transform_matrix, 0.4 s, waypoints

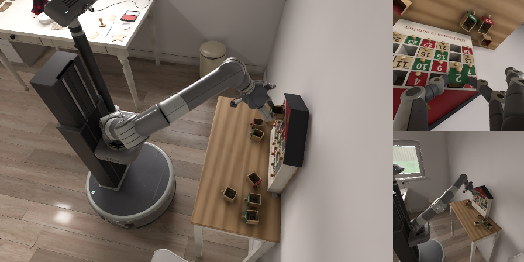R 760 101 269, 63 21 -75, -25 97 5, 40, tips 0 -33 176, 30 108 170, 0 31 178, -30 109 170. Base. Camera 627 -616 1050, -14 56 -81, 97 24 -1
matrix: -0.733 -0.252 0.632 0.760 -0.156 0.966 0.205 0.101 -0.662 0.052 -0.748 0.269; gripper: 0.040; thumb: 0.000 -0.033 0.176; index: 0.030 0.108 0.170; middle: 0.000 0.031 0.178; ring: -0.030 0.109 0.170
base: 0.000 0.000 0.000

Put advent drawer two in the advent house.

matrix: -0.745 -0.177 0.643 0.782 -0.101 0.983 0.154 0.104 -0.659 0.050 -0.751 0.268; gripper: 0.025; thumb: 0.000 -0.028 0.175; middle: 0.000 0.024 0.177; ring: -0.030 0.115 0.165
